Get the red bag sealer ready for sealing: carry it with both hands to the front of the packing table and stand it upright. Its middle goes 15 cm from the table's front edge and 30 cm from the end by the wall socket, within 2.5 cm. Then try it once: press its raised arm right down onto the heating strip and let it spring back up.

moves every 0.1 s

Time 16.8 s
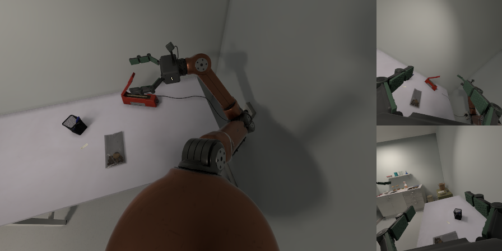C558 R447605371401507484484493598138e564665353 L367584238495507600590457508138e407644126

R500500500500500500467 L500500500500500500467
R500500502 L501501502
R501502504500501499500 L503503507499501501500
R502504509500501497500 L506508516498503502500
R503506515500502495500 L509513526497504504500
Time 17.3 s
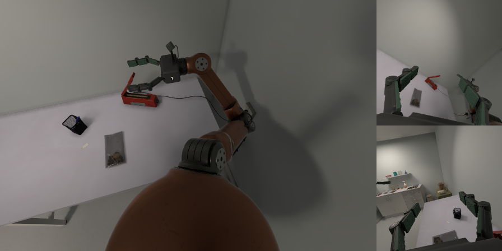C558 R448606373401509485484493599110e565665354 L368585240496508600590458507114e406644127

R504509523500503493500 L513520538496506505500
R505513531499504491500 L517525548495508507500
R506516538499505488500 L519529555494509507500
R506519543499505487500 L521531558493510508500
R507520546499506485500 L521531559493510508500
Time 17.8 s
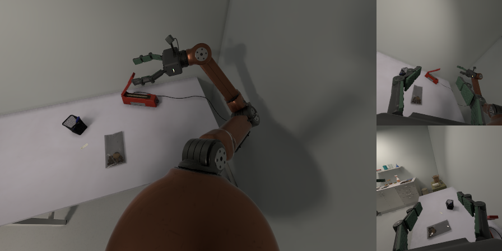C558 R450612386403522490489496599105e568657357 L375596260506516599594467499105e401645138

R507520547499506485500 L521531560493510508500
R508520548499507485500 L521532560493510508500
R508520549499507485500 L521532560493509508500
R508520549500507485500 L521532560493509508500
R508520548500506485500 L521531560493509508500
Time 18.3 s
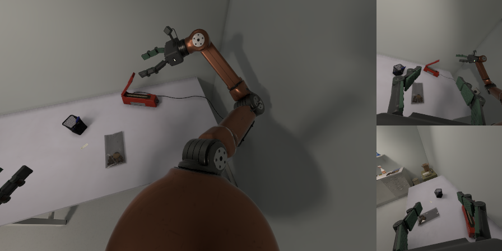C558 R453620406409542498497499600105e569644363 L383609285517526595597477489105e394645155

R508521548500506485500 L521532559493510508500
R508521548499507485500 L521532559493510508500e492496553
R508521548499507485500 L521532559493509509500
R508521548499507485500 L521531560493509509500
R506524546500506485500 L521531560493509509500
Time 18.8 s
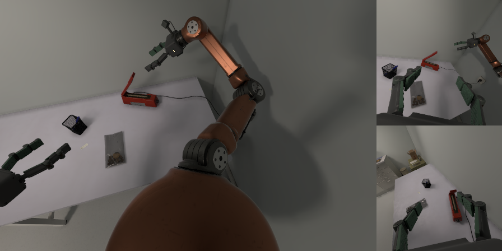C558 R456628423419558503504501600105e566631370 L391620307526537589596486478105e391642176

R504527544500506486500 L521531560493509508500
R500533539500505488500 L521532559494509508500
R497538533500505490500 L521532559494509508500
R493541525500504492500 L521531559494509508500
R491541517 L521531559493509508500
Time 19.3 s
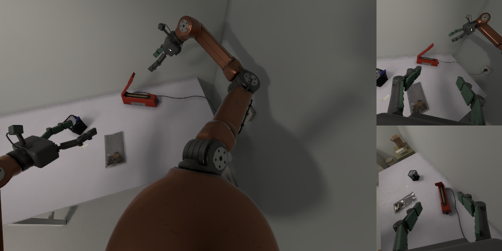C558 R455643439430571507511501599105e559624375 L400634333534549581593494464105e393638199

R489537510 L519529555494509508500
R490532505 L517525548495508507500
R492523502 L513519537496506506500
R494516500 L509514526497503504500
R497509499 L505508515498501503500
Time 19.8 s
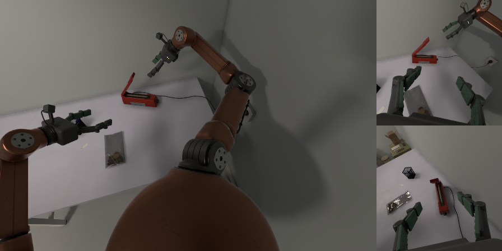C558 R452654441431572508512500599105e557628376 L406644350537557573590499456105e399632219

R498504499500500499500 L502504507
L501501502500500501500
hold
hold
hold
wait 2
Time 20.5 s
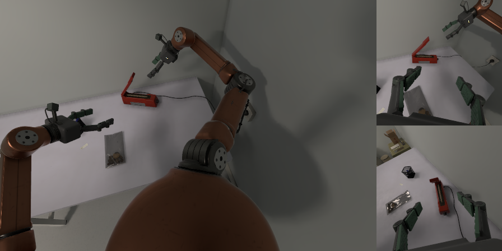C558 R451655442432573508512500599105e556628376 L407644352536558573590500455105e400631222

R501499499 L499498499
hold
hold
R500499499
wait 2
L500500499
R500502499 L500503499
R500508499e501506499 L500509499e498509499
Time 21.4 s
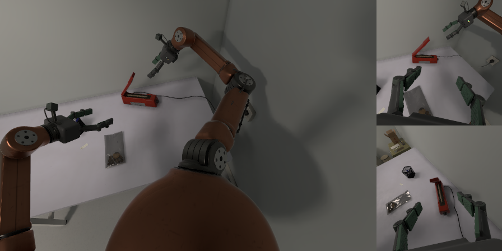C558 R452655441432573508512500599105e556628376 L407644352536558573590500455105e400631222

R500516499e501514499 L500516499e495515499
R500524499e500522499 L500524500e493522498
R499529500e499527499 L499530500e492526498
R499533500e499530498 L499534500e492529497
R500532499e499529498 L500532499500500499500e492529498
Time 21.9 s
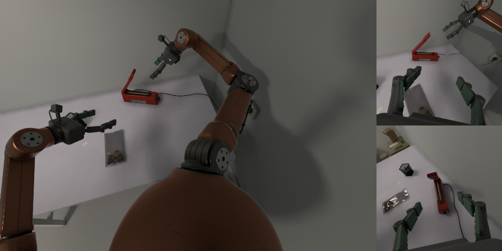C558 R455657441432573508512500599105e560627375 L410646351536558573590500456105e401631220

R500528499e499528498 L500528499e491527498
R500528499e498528499 L500528499e491527498
R500526499e498527499 L499527499e491527499
R500526499e498526499 L500526499e491527499
R500526500e498526499 L500526500e491527499
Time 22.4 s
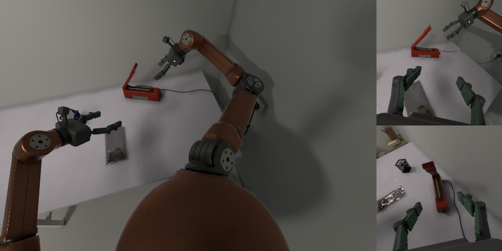C558 R461657439432573508512500599105e565628373 L416646350537558573590499456105e404631218

R500527500e498527499 L500527500e490527499
R500528500e497528498 L500529500e490528499
R500526499e497527498 L500526499e489527499
R500526499e497527498 L500526499e489527499
R500526499e497527498 L500526499e489528499
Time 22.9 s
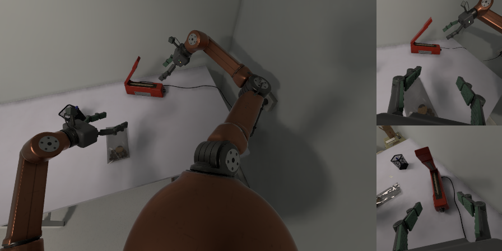C558 R468657438432573508512500599105e571627371 L423646348537558573590499456105e407631216

R500527499e497528498 L500528499e489528499
R500527500e497527498 L500527500e489527499
R500526499e497527498 L501525499e488526499
R501525499e497527497 L501524499e488526499
R501522499e497525497 L501522499e487524499
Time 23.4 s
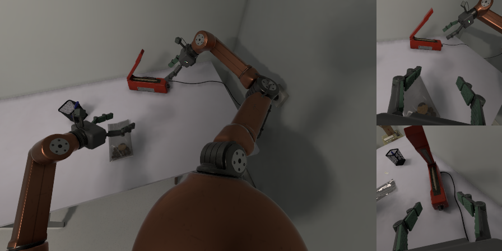C558 R476656436432573508512500599105e578627368 L431645346537558573590499456105e410630214

R501517500e498522498 L501517499e487520500
R501511499e498515498 L502510499e490512500
R501504499 L501505499500500501500
hold
hold
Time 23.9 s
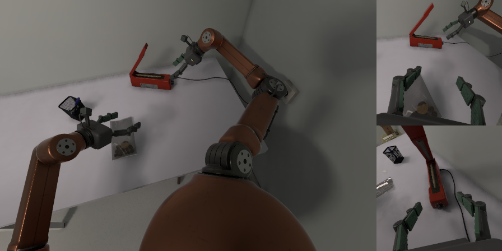C558 R482653435432573508512500599105e584625366 L437642345536558573590500456105e412627213

hold
hold
R498504499
R495509498500501500500
R490519496
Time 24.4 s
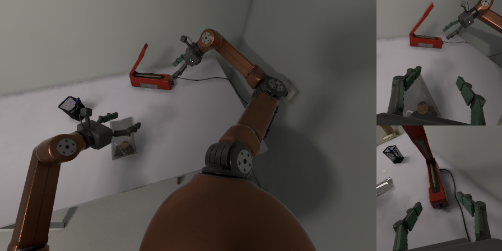C558 R481654435432573508512500599105e583625366 L437642345536558573590500456105e412627213

R485527495
R481531495501501501500
R478531497
R476530499
R476527501500500500460
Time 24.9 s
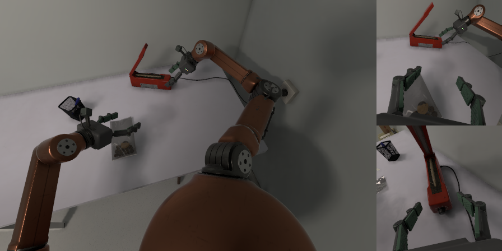C558 R474666434431572510514500599105e581630367 L437643345536558573590500456105e412627213

R480522501500500500460
R485516501500500500460
hold
R496504500
R499501500500500500460
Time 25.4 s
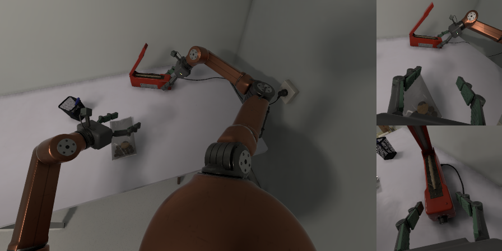C558 R468672434431572509513500599098e577633369 L437643345536558573590500456105e412627213

R500500500500500500460
R500499499500500500460
R500499499500500500460
R500499499500500500460
R500499499500500500490
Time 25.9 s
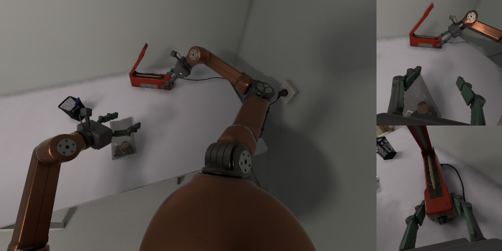C558 R468672434431572509514500599070e577633369 L437643345536558573590500456105e412627213

R500499499500500500490
R500499499500500500490
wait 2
R501499499500499500500
R502499498500497500500
R505499497500493500500
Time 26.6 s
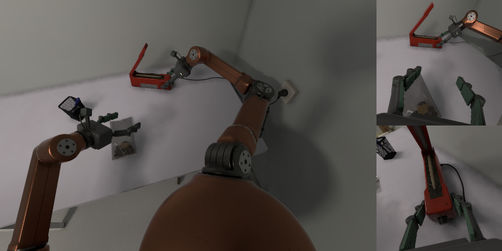C558 R468672434431572509513500599070e577633369 L437643345536558573590500456105e412627213

R507499496500488500500
R509499494500483500500
R510499493500480500500
R511500492501478500500
R510500491501478500500
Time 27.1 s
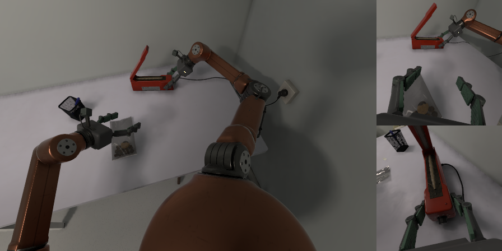C558 R471672433431572495493500600070e574635370 L437643345536558573590500456105e412627213

R510500490501477500500
R508500490501477500500
R507500489501477499500
R506500489500477500500
R504500488500477500500
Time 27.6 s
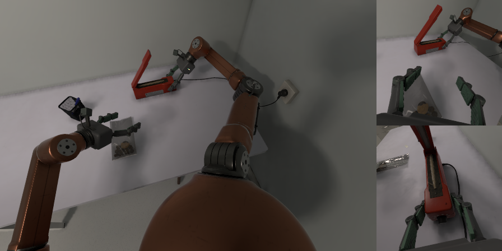C558 R474672430435572476466500594070e566633375 L437643345536558573590500456105e412627213

R503500487500477500500
R502500486501477500500
R501500485501477500500 L501499500
R500500484500477500500 L502501501
R498500484500477500500 L503504504
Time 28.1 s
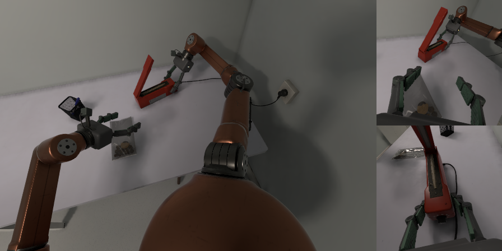C558 R474672425446572457437500578070e555630379 L437643345536558573590500456105e412627213

R497500483500477500500 L506510509
R496500482500478500500 L508516514
R495499480500478500500 L512522520
R494499480500479500500 L514527524499500500500
R494499480500480501500e481491504 L514527524
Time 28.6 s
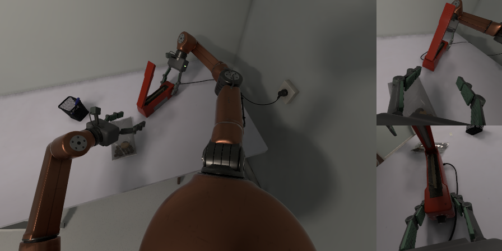C558 R473672418461572443417500556070e544628382 L440649351536558573590500456105e416630218

R494499482500483500500e484488504 L512524521
R495499485501487501500e490489504 L509517515
R497499489500490501500e492491502 L507512510
R498499493
hold
